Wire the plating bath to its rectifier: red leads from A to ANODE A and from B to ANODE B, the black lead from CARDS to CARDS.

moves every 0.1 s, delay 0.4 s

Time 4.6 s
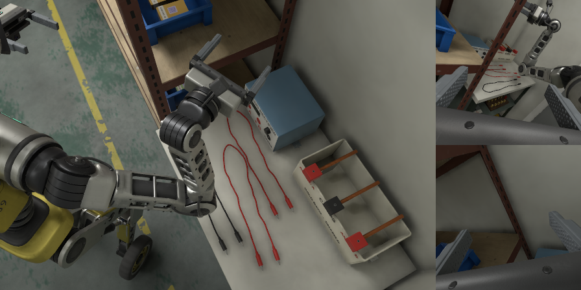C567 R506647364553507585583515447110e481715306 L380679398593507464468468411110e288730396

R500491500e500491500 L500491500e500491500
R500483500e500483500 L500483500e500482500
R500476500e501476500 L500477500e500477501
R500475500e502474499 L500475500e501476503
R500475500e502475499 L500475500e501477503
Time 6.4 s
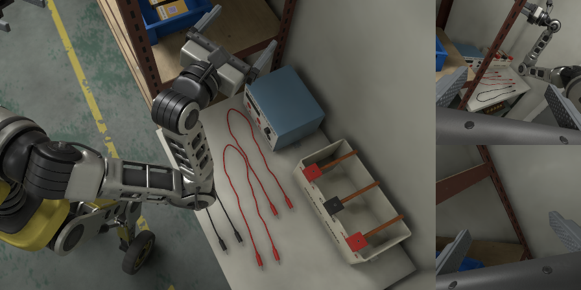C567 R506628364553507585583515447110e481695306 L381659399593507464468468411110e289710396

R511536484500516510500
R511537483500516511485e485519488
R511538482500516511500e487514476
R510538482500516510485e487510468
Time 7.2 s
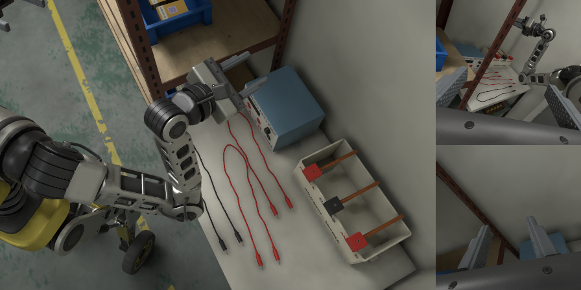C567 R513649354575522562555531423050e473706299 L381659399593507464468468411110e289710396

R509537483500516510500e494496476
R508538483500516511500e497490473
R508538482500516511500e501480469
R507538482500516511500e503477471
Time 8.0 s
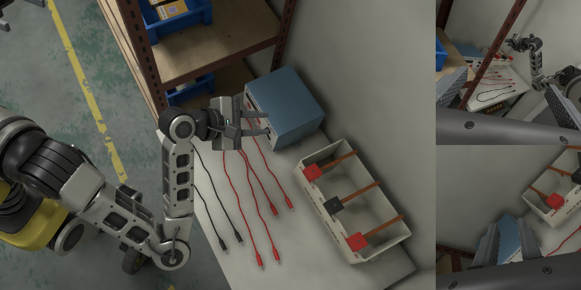C567 R521682339585548522502540408026e467703273 L381659399593507464468468411110e289710396

R505537484500516510500e507485494
R505538484500516511500e508483495
R505538485501516511500e510482498
R505538486501515511500e511481500
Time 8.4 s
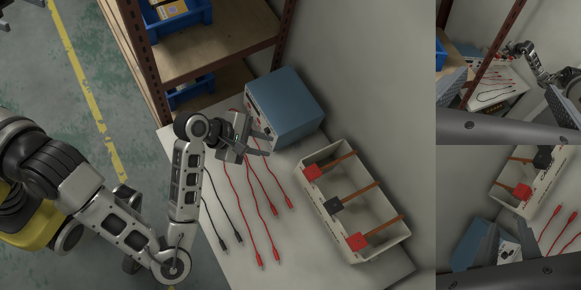C567 R524698332579561503474538411026e468696267 L381659399593507464468468411110e289710396

R504538486500515511500e512481502
R504537486500516510500e513480505
R503537486500516510500e514479508
R503536488501516510500e514480510
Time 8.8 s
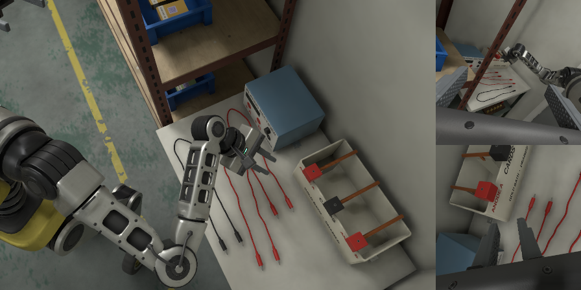C567 R526715325567572485448532421026e472689265 L381659399593507464468468411110e289710396

R502532490501516511500e511492513
R501526492500515511500
R499518495500512509500
R498512497500510506500
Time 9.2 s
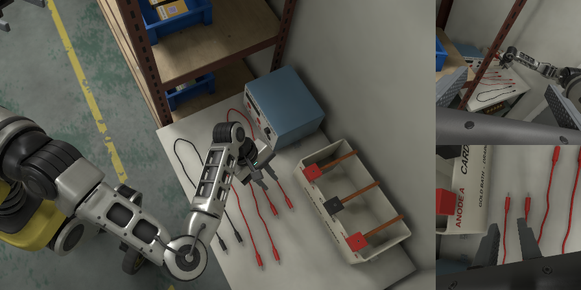C567 R528732319550581471427522436026e477681267 L381659399593507464468468411110e289710396

R499506499500506504500
hold
R499500500
hold
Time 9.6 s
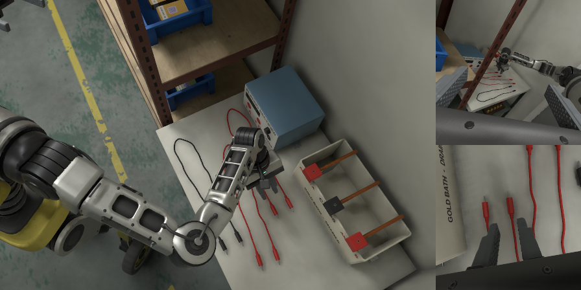C567 R529743315530588462412510454026e481681273 L381659399593507464468468411110e289710396

hold
hold
Re495511500
Re489524502
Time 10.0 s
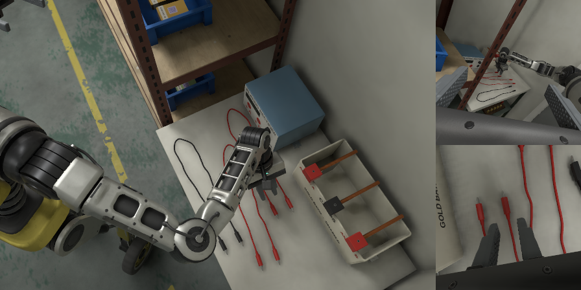C567 R528745315524588460409506458026e481683275 L381659399593507464468468411110e289710396

Re486529504
R501500500e486528506
Re486528508
Re487526510
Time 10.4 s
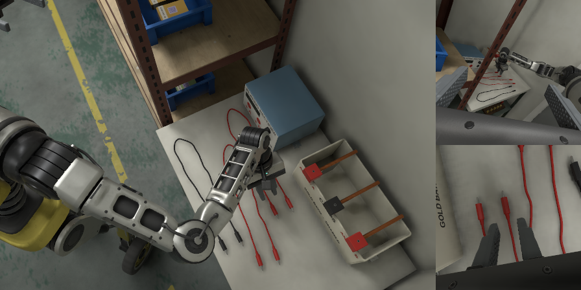C567 R528745315524589460409506458026e480685275 L381659399593507464468468411110e289710396

hold
hold
hold
R500500500
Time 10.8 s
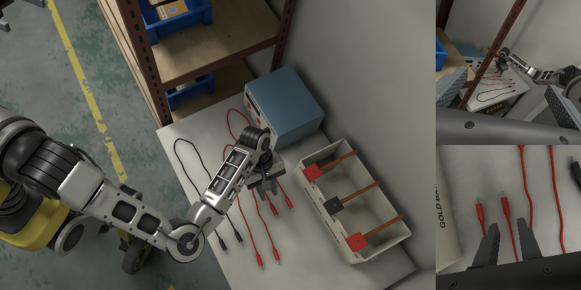C567 R529745315524589461409506458026e474697277 L381659399593507464468468411110e289710396

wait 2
R501502497
R503504494
R506508490e501492491
R508512487e503487488
R508515486500500499500e503487489
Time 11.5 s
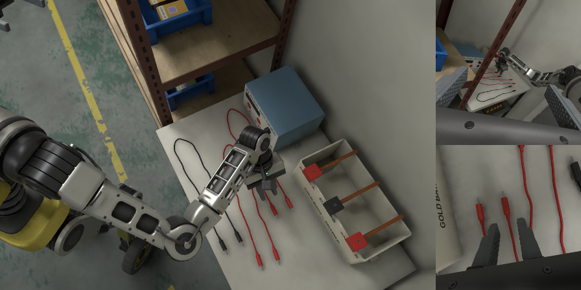C567 R529745315525588460409506458026e472701279 L381659399593507464468468411110e289710396

R507516488e503490492
R506514491e503493496
R503512494e502495497
R502509496e502495498
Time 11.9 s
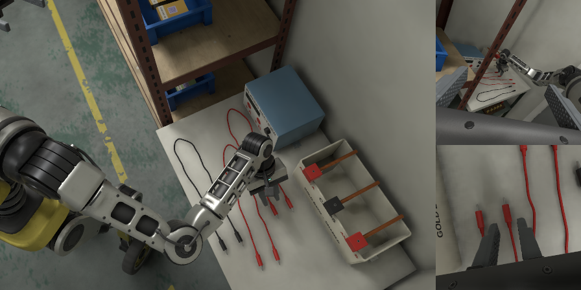C567 R531748311525588460409507458026e473698276 L381659399593507464468468411110e289710396

R501506498e502496499
R501503500
R500501500
hold
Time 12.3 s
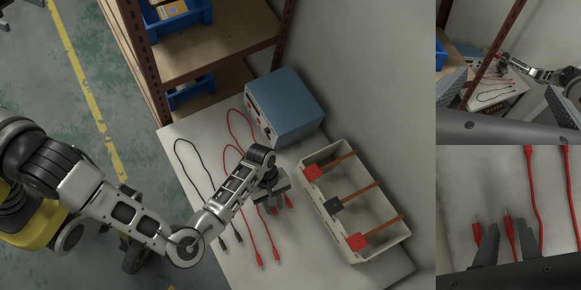C567 R533754307525588460409507458026e474694274 L381659399593507464468468411110e289710396

R500500500500499500474
hold
R500500500500500500500
hold
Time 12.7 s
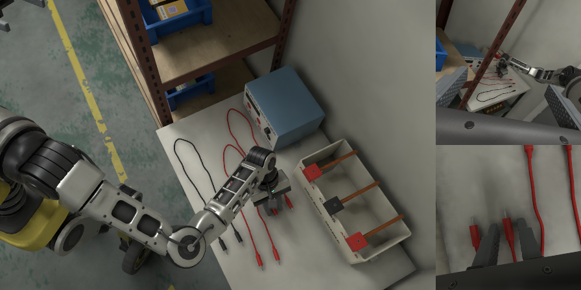C567 R534756306525588460409507458026e475693274 L381659399593507464468468411110e289710396

hold
hold
R499495502
R498488505500499500500e505489498
R497480512501495500500e509481496
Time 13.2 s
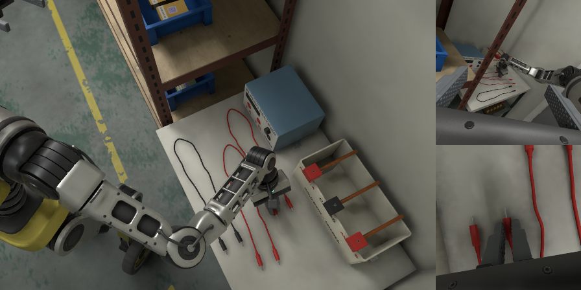C567 R534756306526588460410507458011e475693273 L381659399593507464468468411110e289710396

R497475519501490500500e509481497
R496475525501486500500
R495477528502483500500
R493480531502481499500
R492482533502481499500
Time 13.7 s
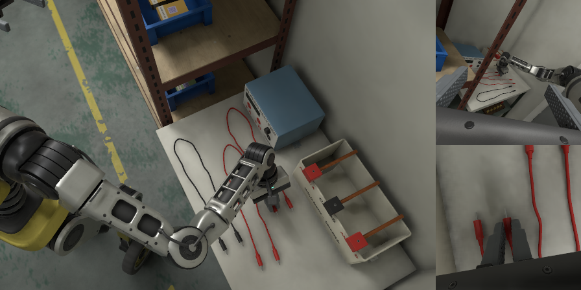C567 R533751309527588462411508455011e477689272 L381659399593507464468468411110e289710396

R490485534502481500500
R489487535502481500500
R488490535502481499500
R487493535502481499500
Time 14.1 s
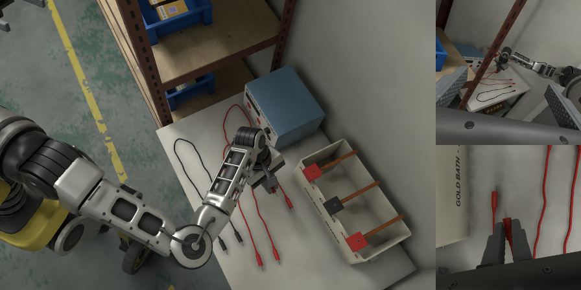C567 R530741321536589471425509435011e479684272 L381659399593507464468468411110e289710396

R485496535502481500500
R484497536502481500500
R483499536502481499500
R482502535502480499500
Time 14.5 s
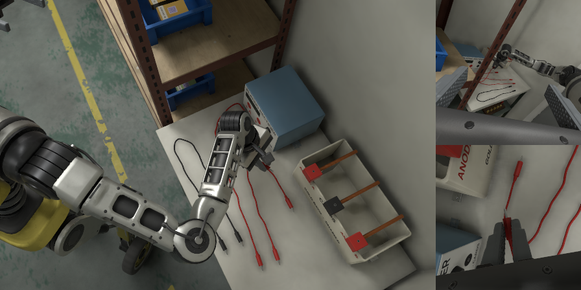C567 R525735335543589485446512417011e481682275 L381659399593507464468468411110e289710396

R481504534502480500500
R481506533502481500500
R481509533502481499500
R481511533502481499500
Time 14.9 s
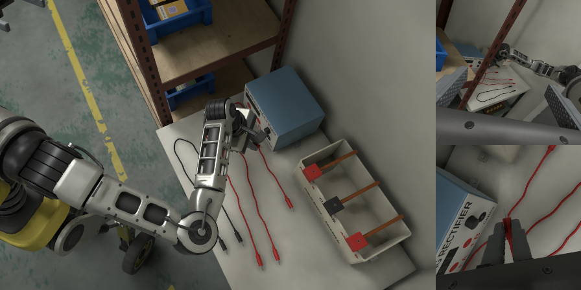C567 R518734351546589500472514405011e481686280 L381659399593507464468468411110e289710396

R482513532502481499500
R484516530502481500500
R490516526502481500500
R496514521502481500500
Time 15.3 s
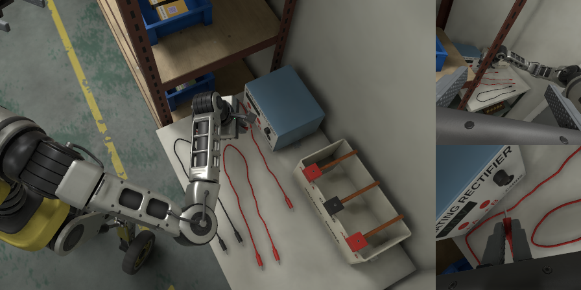C567 R510736365544588515501517401011e481691285 L381659399593507464468468411110e289710396

R501510514502484499500
R503507507502488499500
R503503503501494500500
hold
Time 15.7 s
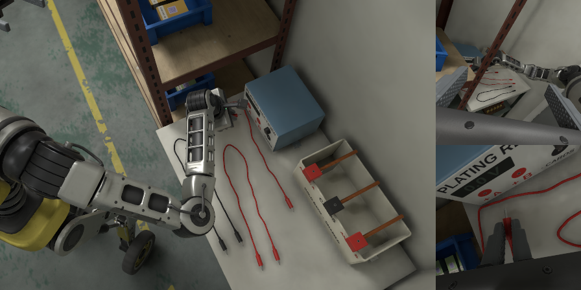C567 R503743378539587530529519406011e479696290 L381659399593507464468468411110e289710396

R500499500500500500500
hold
R501500500
R504500502
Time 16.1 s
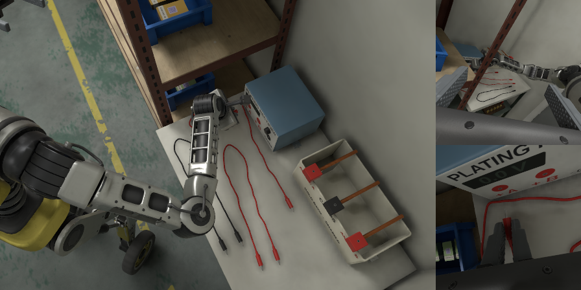C567 R504746382533586538545521413011e479696289 L381659399593507464468468411110e289710396

R507500504500499500500
R510501505
R512500505500499500500
R511500505
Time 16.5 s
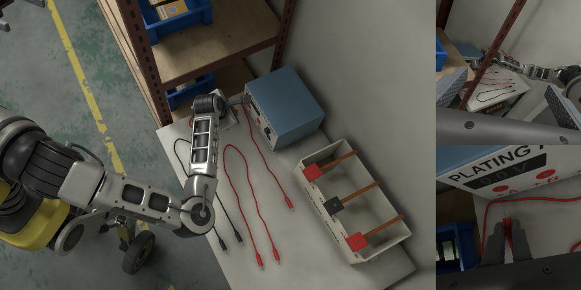C567 R504746382533586538546521413011e479695289 L381659399593507464468468411110e289710396

R510500505
R510500506
R511500505
R511500505
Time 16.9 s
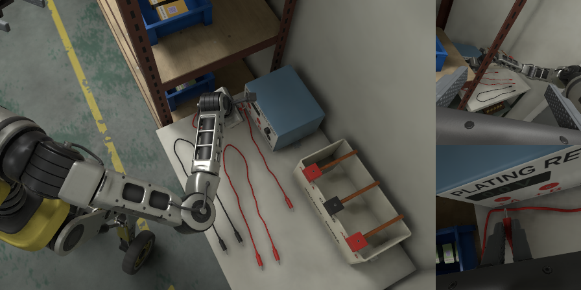C567 R508746384532586538547521414011e479696292 L381659399593507464468468411110e289710396

R510500505
R512500505
R512500505
hold
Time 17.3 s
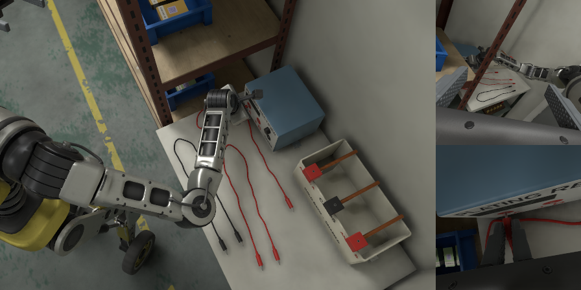C567 R512746386532587538547521414011e479696295 L380659399593507464468468411110e289710396

R511500505
R505500502
R499500499
R498500498
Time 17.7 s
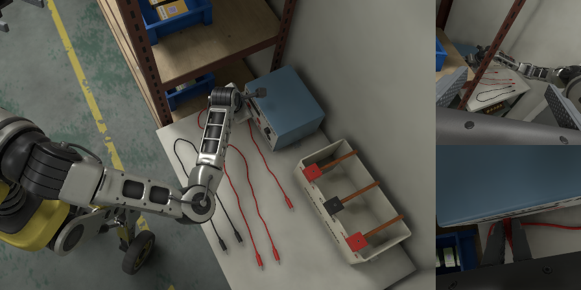C567 R513746387530588537547520414011e480697297 L380658398593507464468468411110e288710396

hold
hold
hold
R498499499500500500515
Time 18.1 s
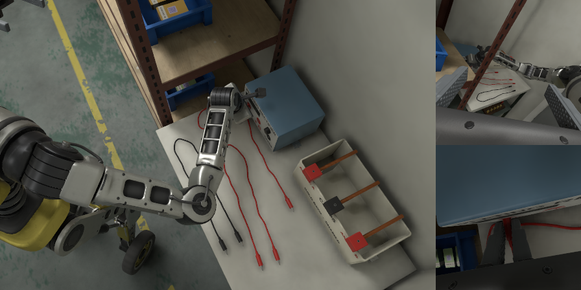C567 R513746387532587538547521414011e480697296 L381659399593507464468468411110e289710396

hold
R499499499
hold
hold
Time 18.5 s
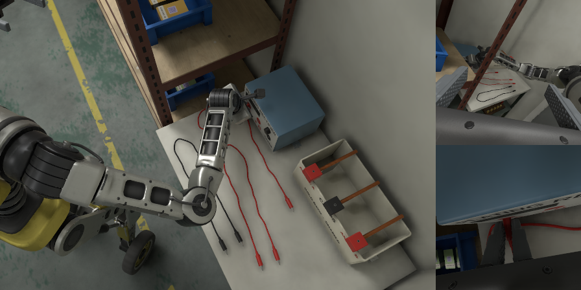C567 R513746387532586539547521414012e479697295 L381659399593507464468468411110e289710396

hold
R498496496
R496490490500501500500
R494486480499505500500
R493485471499510500500
R495486464499514501500
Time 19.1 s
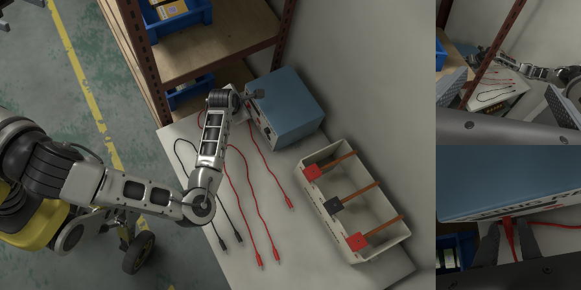C567 R513746387532586539547521414026e479696295 L381659399593507464468468411110e289710396

R497488460498517501500
R498491458498519501500
R500493458498519501500
R501494460498518501500
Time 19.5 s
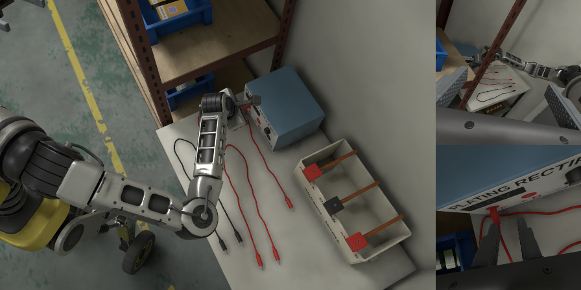C567 R510740377536587535538520410026e481692288 L381659399593507464468468411110e289710396

R502495463498517500500e507451487
R501497470499514500500e512428502
R501498475499512501500e511420518
R503497476499511501500
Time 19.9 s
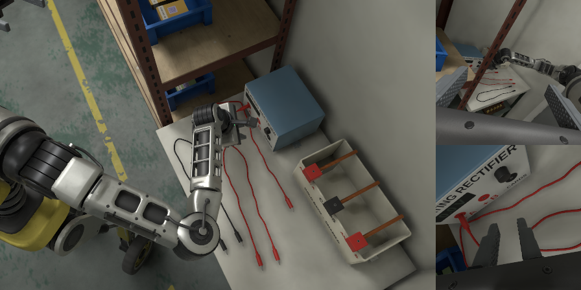C567 R510736359543588521512518402026e482680277 L381659399593507464468468411110e289710396

R503498476499511501500
R505498470499513501500
R506498462498517501500
R507498459498519501500
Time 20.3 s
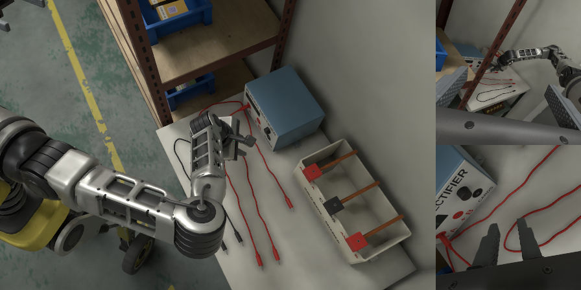C567 R511735346546588511492516402026e486652277 L381659399593507464468468411110e289710396

R508499458498519501500
R510500458498519500500
R511501458498519500500
R511503459498519501500e496489502
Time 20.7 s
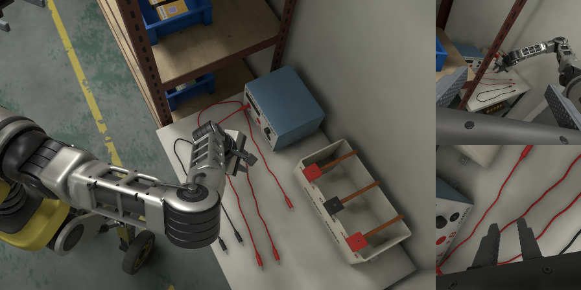C567 R513734332546589499470515406026e485638279 L381659399593507464468468411110e288710396

R512504460498519501500
R513505461498519501500
R514506462499519501500
R516509463499519501500
